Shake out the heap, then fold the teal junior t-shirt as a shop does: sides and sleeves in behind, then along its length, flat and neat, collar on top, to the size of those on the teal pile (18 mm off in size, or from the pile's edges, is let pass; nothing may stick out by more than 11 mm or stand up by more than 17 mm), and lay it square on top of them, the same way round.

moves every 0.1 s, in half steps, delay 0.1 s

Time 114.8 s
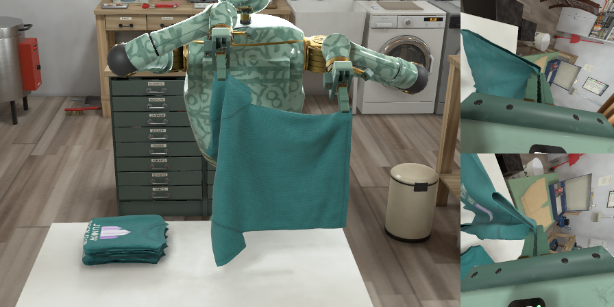C523 R495621653502558418501418442003e428618693 L575642655502558418501418442003e636639725

R493498488 L495498486 B493503500
R494498484 L494498484 B492504500
R492498482 L492500483 B490505500
R493500478 L491500479 B489505500
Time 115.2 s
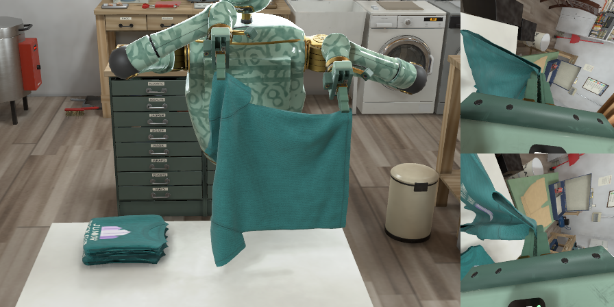C523 R494621653502558418501418442003e429620695 L575642655502558418501418442003e636639725

R489498479 L489498479 B488505500
R488498476 L488498476 B487506500
R487500472 L489500472 B486507500
R491498473 L489498472 B486507500
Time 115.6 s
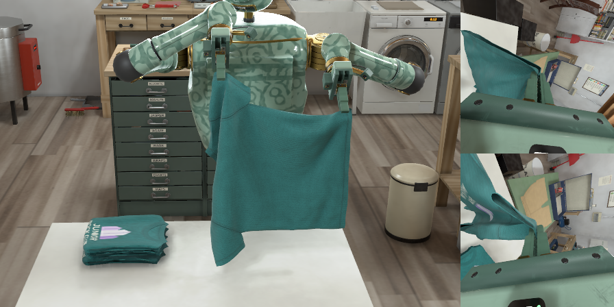C523 R494621653502558418501418442003e431625702 L575642655502558418501418442003e635640727

R491498473 L489498472 B486507500
R487498470 L487498470 B485507500
R485500469 L487498470498500499500 B484507500
R487498472 L487498472 B484507500
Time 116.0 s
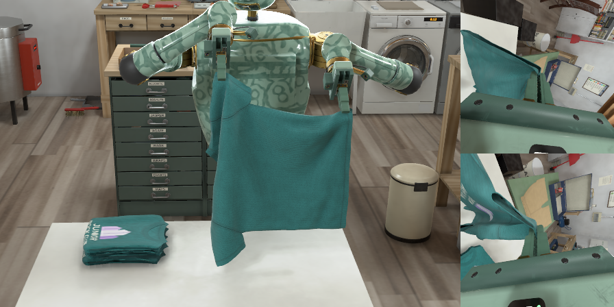C523 R494621653502558418501418442003e434628706 L575642655502558418501418442003e633641729

R487498472 L487498472 B485507500
R487500470e507516498 L487500470 B485507499
R487500470e507516498 L487500470 B486506499
R488500474 L488498474 B486506500
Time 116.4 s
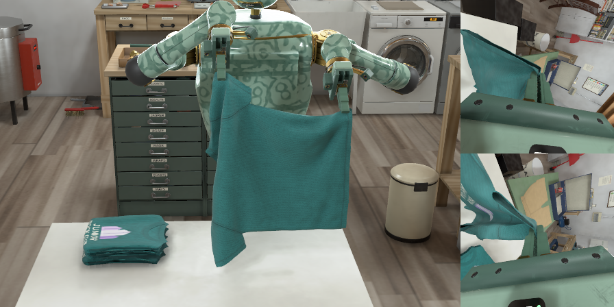C523 R494621653502558418501418442003e438632714 L575642655502557418501418443003e631642732

R488498476 L490498475 B487506500
R490498477 L491498477 B488506500
R491498479 L491498479 B489505500
R491500479 L491498479 B490505500
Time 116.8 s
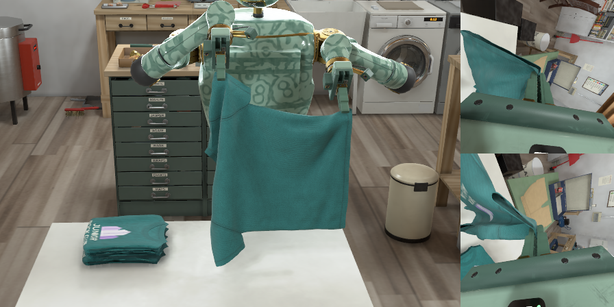C523 R494621653502557418501418443003e440633719 L575642655502557418501418443003e630642735

R492498483 L490500483 B491504500
R495498486 L493500488 B492504500
R497498489500500500500 L494500490 B494503500
R496500493 L496498491 B495502500
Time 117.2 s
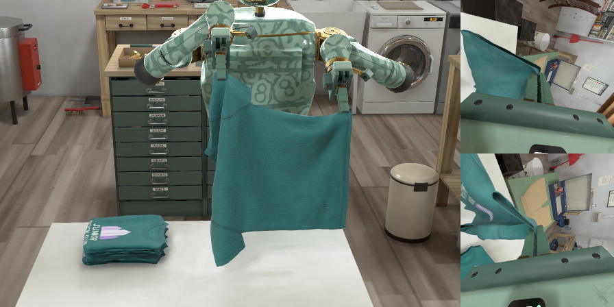C523 R494621653502558418501418442003e442633722 L575642655502557418501418443003e629642736

R497500495
R497500497 L499498498 B498501500
hold
hold
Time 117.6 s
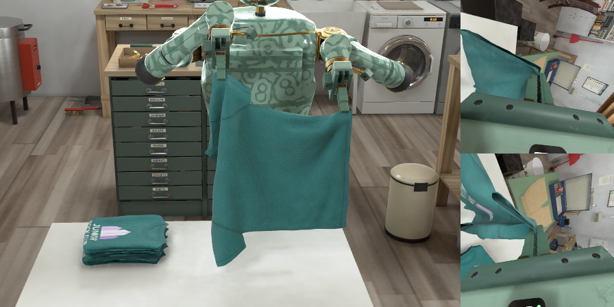C523 R494621653502558418501418442003e442633723 L575642655502557418501418443003e629642737

hold
hold
hold
R486494465494500498500 L491496465496500499500
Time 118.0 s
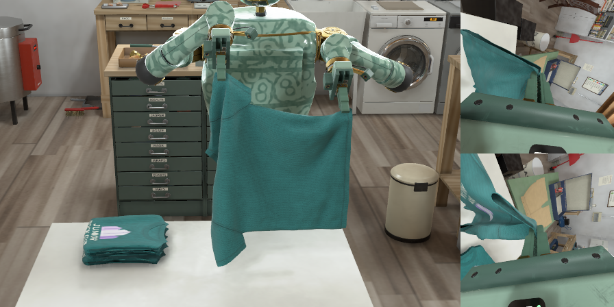C523 R494621653502558418501418442003e443633723 L575642655502557418501418443003e629642737

R473490429490500499500 L483494430490500499500
R466492415490500499500 L476496415488500499500
R467490421488500499500 L479494422488500499500
R472488433487500501500 L482492433488500499500
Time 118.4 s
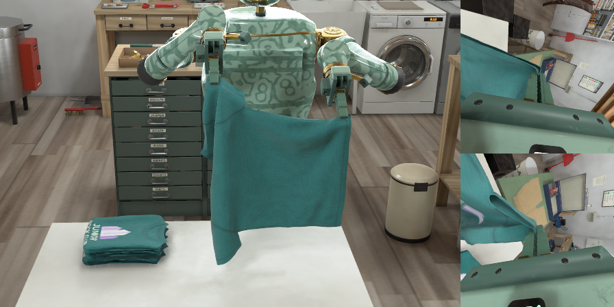C523 R488620637502552415501415448003e444633723 L571642639503552415501415448003e619642732

R474488440487500501500 L483490440487500501500
R475492444488500499500 L483492444489500501500
R476494448488500499500 L484494448490502499500
R480494458490500499500 L486496457490502499500
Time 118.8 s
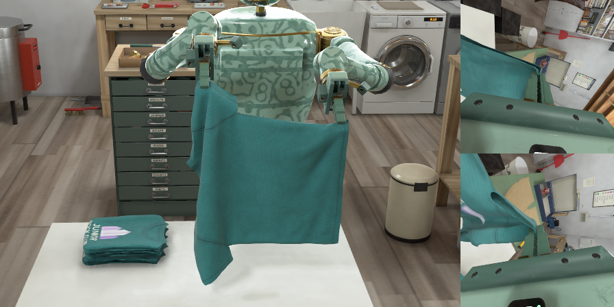C523 R483619626502546411501411454003e446632722 L568641628502547412501412453003e612641729

R484492465490500499500 L490494466490500499500
R487492472490500499500 L492494473490500499500
R489494479492500500500 L491494479492500500500
R491496485492500500500 L494496484492500500500
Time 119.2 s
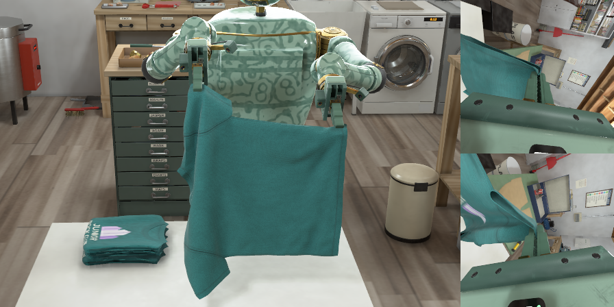C523 R480618619502541409501409459003e447631722 L565640621502541409501409459003e606640727

R496498493 L496498493
R498510501 L499510502
R500520508502500501500 L500522508500500500500
R499534512 L501536513502500501500
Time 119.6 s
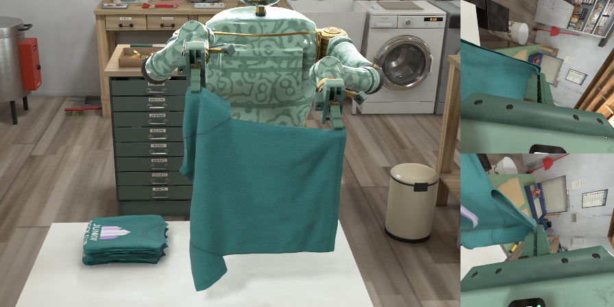C523 R479619617502538408501408462003e447632722 L565641619502538408501408462003e605640727

R500544516504500499500 L500542516504500499500
R500546525506500500500 L500544525506500500500
R503542536508500500500 L503544536508500500500
R506542549510500501500 L506542549510500501500e535522515
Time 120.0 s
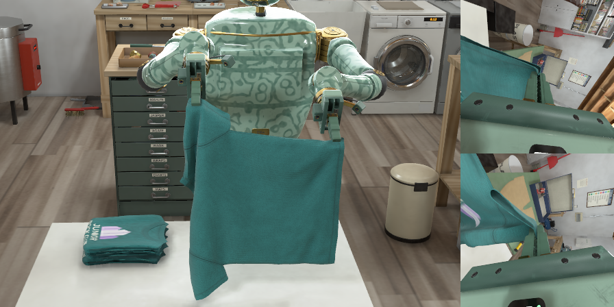C523 R479629622502543410501410457003e442640724 L565652624502542409501409458003e609647729

R509542560510500501500 L509544560512500501500
R509544570512500501500 L511544571512500501500
R511546577512500501500 L513546578513500499500
R513546578515500500500e471522517 L512546580515500500500
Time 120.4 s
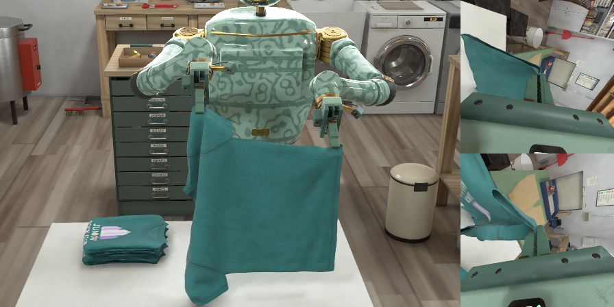C523 R481638634502549413501413451003e437645726 L567660636502549413501413451003e616651732

R513546578515500500500 L513546578514500502500
R512544573514500502500 L514546574514500502500
R514544568512500501500 L514546568513500499500
R512544559513500499500 L514544559513500499500
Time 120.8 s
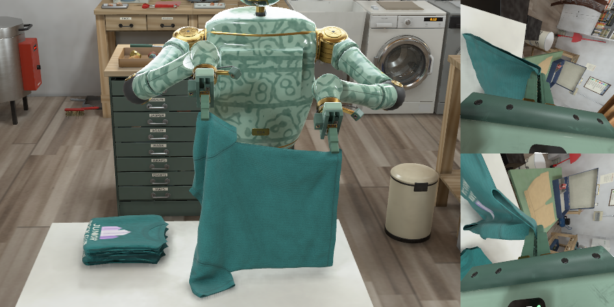C523 R485649652502557418502418443003e431651731 L570671654502557418501418443003e627658740

R511544552513500499500 L511544554512500501500
R510542550512500501500 L509544552510500501500
R512542551512500501500 L512544551511500499500
R512542549510500501500 L512542549511500499500
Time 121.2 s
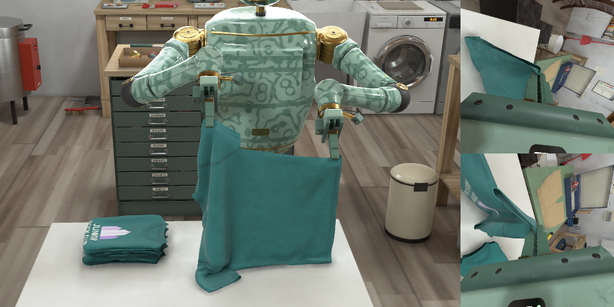C523 R487657661502563422502422437003e429654733 L572680664501563422501422437003e631661744

R511540546510500501500 L511542546510498501500
R509540544510500501500 L511542544510498501500
R509540544510500501500 L511542544510500501500
R512540542510500501500 L512542542510500501500
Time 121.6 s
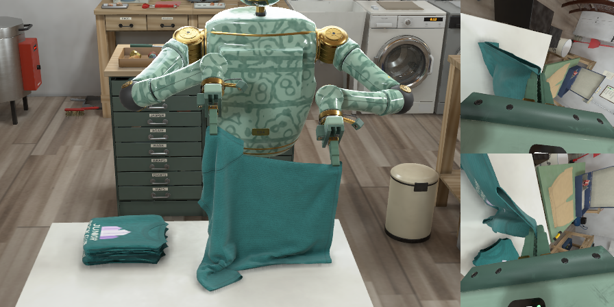C523 R489667672502569428502428431003e427658735 L575690674502569427502427431003e636664751

R512538540510500501500 L510542540510500501500
R513538538510500501500 L511542538510500501500
R510536534508500500500 L512538534508500500500e516502519
R507522520 L507522520506500500500
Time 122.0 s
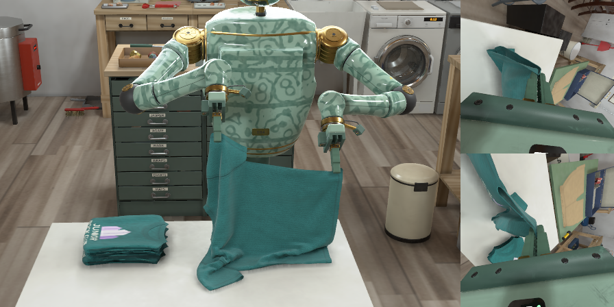C523 R492674679502573432502432427003e427660736 L577698681501573432502432427003e639666755

R502506507502500501500 L502508509
hold
hold
hold
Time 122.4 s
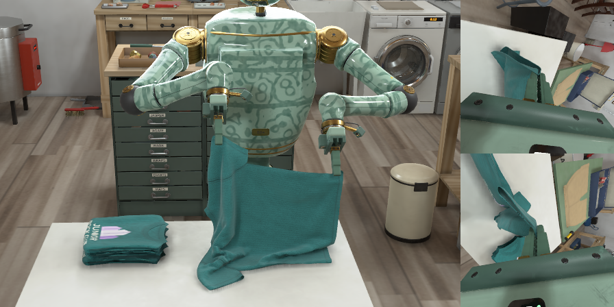C523 R492676681502574433502433426003e427661736 L578700683502575433502433426003e640666756

hold
L501498498
R501498502 L502498499
hold
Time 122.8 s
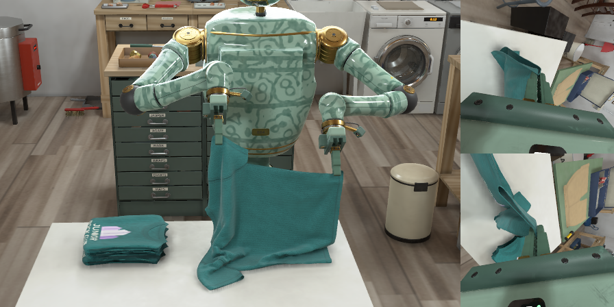C523 R492676681502574433502433426003e427661736 L578700683502575433502433426003e640666756

hold
hold
hold
hold
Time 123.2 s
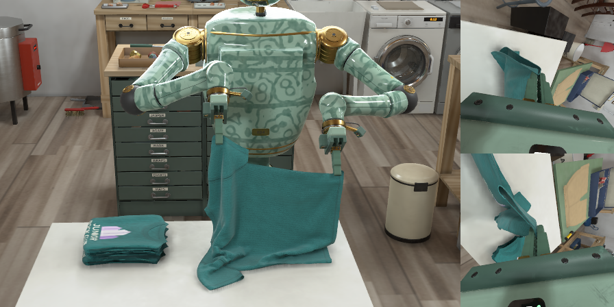C523 R493676681502574433502433426003e428661736 L578700683502575433502433426003e640666756

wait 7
Re495484497
Re484454492
R500498500e476430490
Re478420490
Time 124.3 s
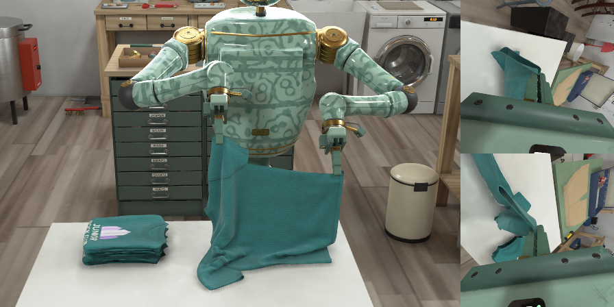C523 R493676681502574433502433426003e426657735 L578700683502575433502433426003e640666756

Re484420492
Re487418495
R498498501e495420497
R498496501500500500500e496422499
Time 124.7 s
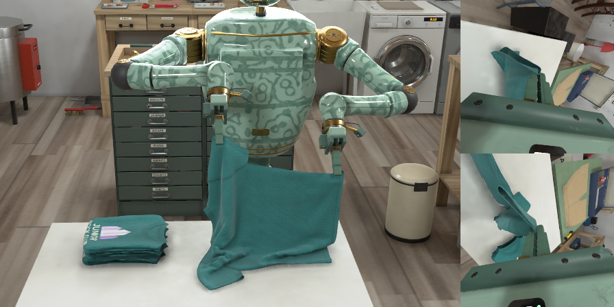C523 R493676681502574433502433426003e422640734 L578700683502574433502433426003e640666756

Re504424499
R500498500e513422499
Re516420502 Le500502500
R500502508502500501500e520428503 L502502509
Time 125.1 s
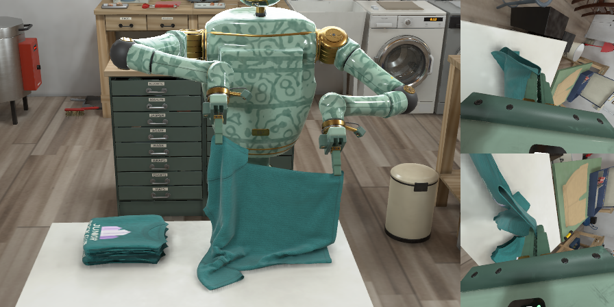C523 R493676681502574433502433426003e423620734 L578700683502575433502433426003e640666756

R503514530506500502500 L505516528
R510528550508500500500 L510530548502500501500
R512534557510500501500 L512536557
R512536557510500501500 L513536555504500499500
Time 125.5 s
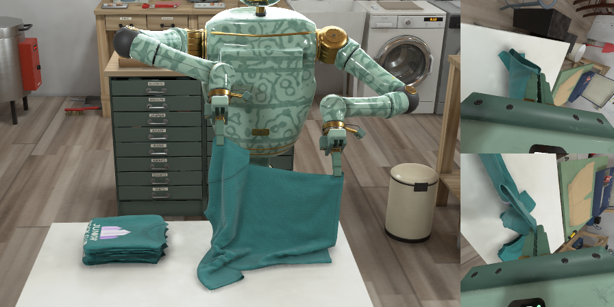C523 R494681689502577437502437423003e426616733 L580705691501575434502434425003e644668762

R511538554510500501500 L511538552
R511538554510500501500 L509538552504500499500
R509538554510500501500 L510538550504500499500
R509538554510500501500 L508538548504500501500
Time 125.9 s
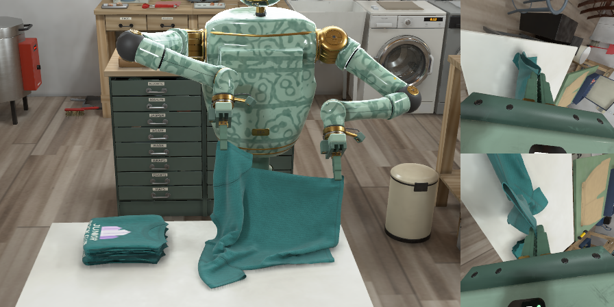C523 R496688699502581442502442419003e428617731 L582712700502577436502436423003e646669767

R509538554510500501500 L508538548504500501500
R509540554510500501500 L507538545506500500500
R507544553510500501500 L505538543506500500500
R507544553510500501500 L506540541506500500500
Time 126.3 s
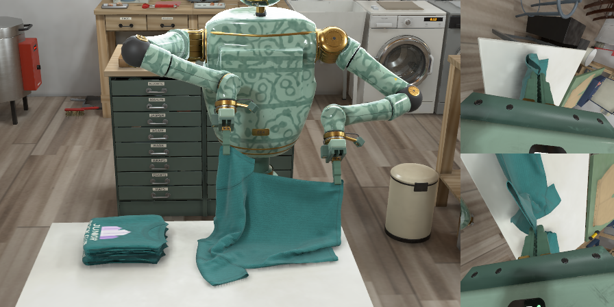C523 R498698712501586448502448414003e433622728 L584722711502579439502439421003e649671774

R507546553510500501500 L506542541506500500500
R504546555510500501500 L506544541506500500500
R505548553510500501500 L506544541506500500500
R505548553510500501500 L505542538506500502500
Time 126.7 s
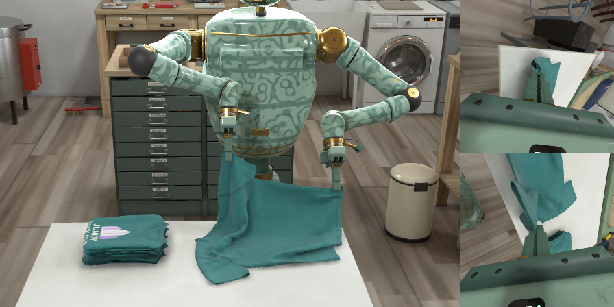C523 R500708723501589455502455411003e438629725 L585731719502582442502442418003e650672779

R505548551510500501500 L505540536506500502500e503500513
R504546549510500501500 L504538534506500500500
R503546544508500500500 L503534530506502500500
R502546542508500500500 L501530527506500500500
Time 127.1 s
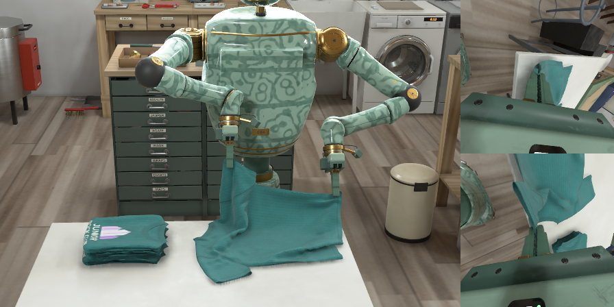C523 R501718733501592461502461408003e443638723 L586739726501584446502446416003e650673782

R502544542510500501500 L502526525504500499500
R500540539510500501500 L500524523504500501500
R499540537509500498500 L500522523504500501500
R501540535509500498500 L501522521504500499500
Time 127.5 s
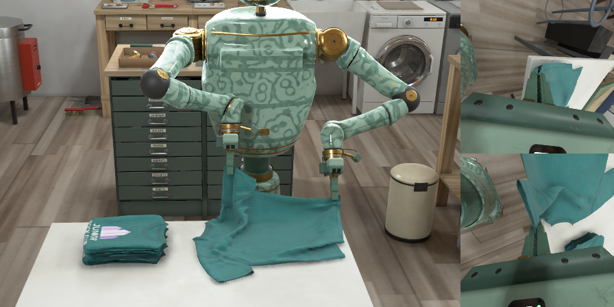C523 R501727742501594467502467406003e445646724 L586745731501586448502448414003e650674784

R499540535508500500500 L501520521
R499538535508500500500e515530504 L501520521504500501500
R500538533508500500500e523518500 L501518519504500501500
R500538531508500500500e528512497 L500516516
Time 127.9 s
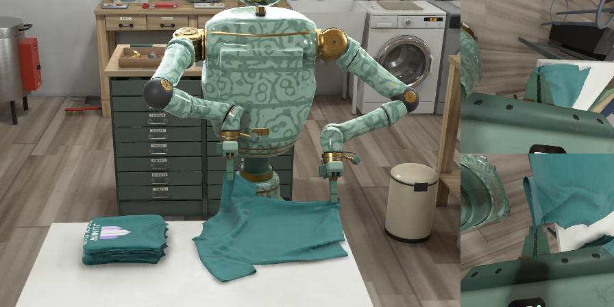C523 R501736749501596473502473404003e448653725 L586749735501587451502451413003e650675785

R499536527508498500500e515520504 L500514515502500501500
R499536527508500500500e494540515 L501512513504500501500
R500536525506500500500e479552524 L499510510
R499530520506500500500e479548524 L498508508502500499500
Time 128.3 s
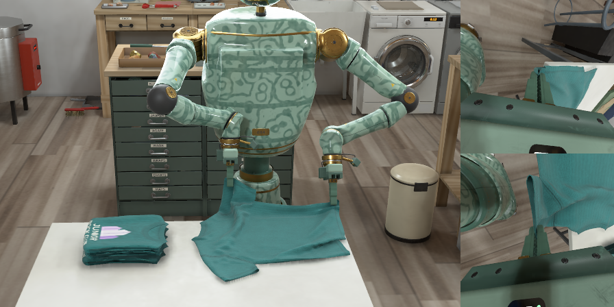C523 R501744754500598478502478402003e449660727 L586752738501588452502452412003e650676786

R499516512e486526515
L499500502
hold
hold
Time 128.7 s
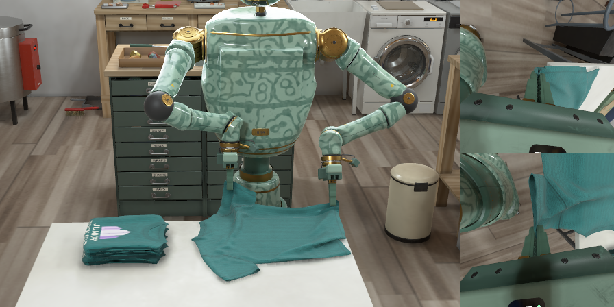C523 R501746756501598480502480402003e447663729 L586753738501588453502453412003e649676786

hold
L500500506
L499500512
L500500516
L499502520
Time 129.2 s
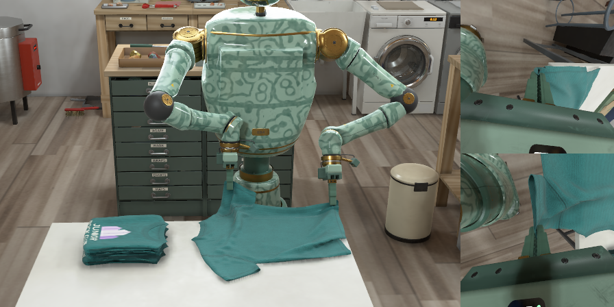C523 R501746756501598480502480402003e447663729 L586753740501588453502453412003e650677787

L498502522
L498502522
L498504522
L498504522
